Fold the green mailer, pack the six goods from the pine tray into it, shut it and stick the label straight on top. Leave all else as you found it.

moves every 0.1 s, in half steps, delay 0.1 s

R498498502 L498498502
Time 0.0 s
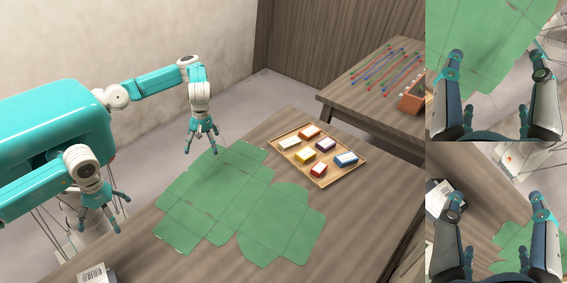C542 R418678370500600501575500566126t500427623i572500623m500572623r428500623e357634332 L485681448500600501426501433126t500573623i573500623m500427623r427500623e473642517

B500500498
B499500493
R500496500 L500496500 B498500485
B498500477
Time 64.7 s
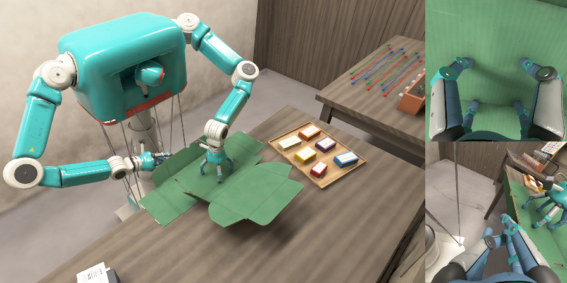C542 R448712459575534557546534418000t500521611i518500631m500525631r482500630e355659392 L496720448500600499482501598099t500556623i556500623m500444623r442500623e529648511

R528480466508498524500t500501498m500495499 Lt500500499r511500502
R530484464508498522500m500494499
R532488464506498520500
R532496464502498520500m500494499 Lm500496499r511500501
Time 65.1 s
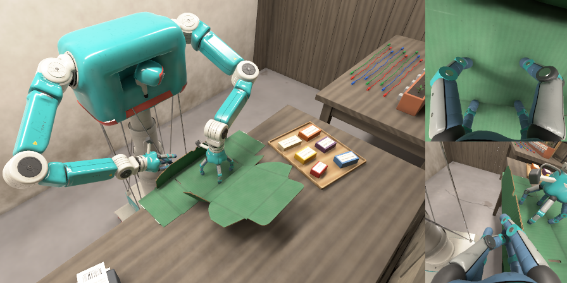C542 R453708453568543560540547421000t500520612i518500631m500523631r482500630e368645384 L496720448500600499482501598099t500556623i556500623m500444623r442500623e529648511

R534502462502498518500m500494498 Lr512500501
R534506460502498516500t500502498 Lt500500501
R532510462500498514500
R520508476t500502498m500495498 Lm500498500r512500502
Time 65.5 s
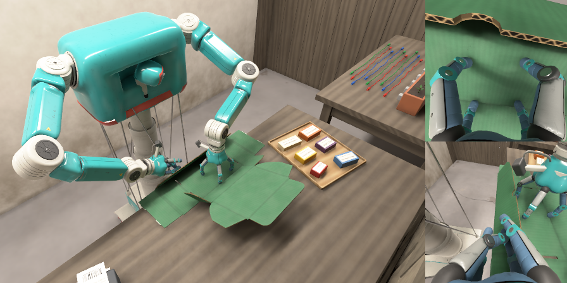C542 R458708447560550562534554423000t500519612i517500631m500521630r482500630e386630381 L497720448500600499482501598100t500556622i557500623m500443623r443500622e529648511

R504502494498500500500m500494498 Li499500501
R480498520498502486500t500501498
R462496542496502474500m500494498
R455504545492502470500t500501499 Lr513500502
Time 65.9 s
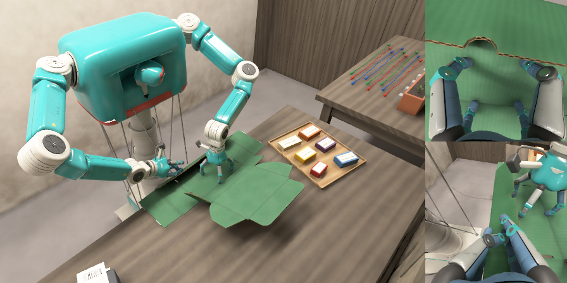C542 R459708447561550562535553423000t500519612i517500631m500521630r482500630e386631381 L497720448500600500482500598099t500556623i557500623m500443623r443500622e529648511

R460512542490502470500m500493498
R468518538490500470500 L498534506i498500502r513500502
R476522532490500468500m500491497
R480532526490502468500t500501499m500495498
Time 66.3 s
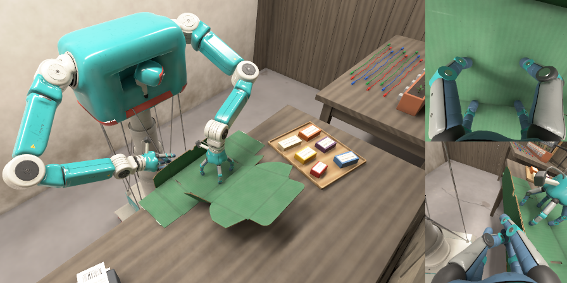C542 R450710457572539558544539419000t500519612i517500631m500521629r482500630e359654389 L497720448500600500482500598099t500556623i557500623m500443623r443500623e529648511

R478538518494502476500m500501499 Lm500499501
R476524496500502498500m500502499 Lr514500503
R474506474508502518500t500501499m500502500
R472496464512504526500m500501500
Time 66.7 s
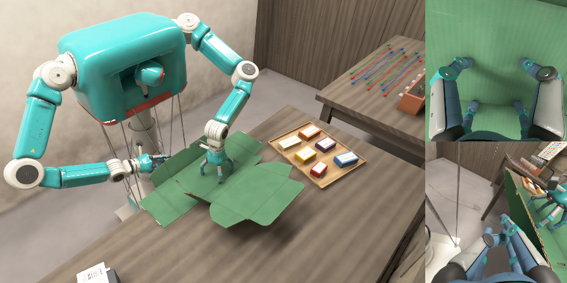C542 R445716460578530555548528417000t500520611i517500631m500523629r482500630e352662395 L497720448500600499482501598099t500556623i557500623m500444623r443500623e529648511

R472496464512504530500 Lr514500502
R472498468512502530500
R474498468512502528500
R476496466512502528500t500501500m500499500 Li497500502
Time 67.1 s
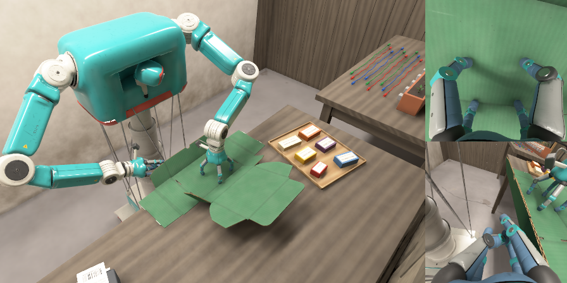C542 R438716453571541557539544419000t500520610i517500631m500524629r482500630e353650387 L497720448500600499482501598099t500556623i557500623m500444624r443500623e529648511

R476496464510502528500t500502499m500498500
R478496466510502526500t500502500 Lm500499499r515500501
R486498466508502522500t500502499
R504498462504500514500
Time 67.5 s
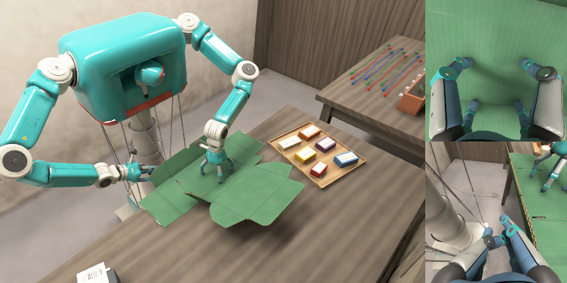C542 R433716447564550559528555422000t500521610i517500631m500524629r482500630e361636381 L497720448500600499482501598099t500556623i557500623m500444624r443500623e529648511

R518500460t500501499m500497500
R526500462500500502500t500501499 Lm500500501
R530498464498500502500i502500500 Lm500500501
R534498466498500502500m500497500
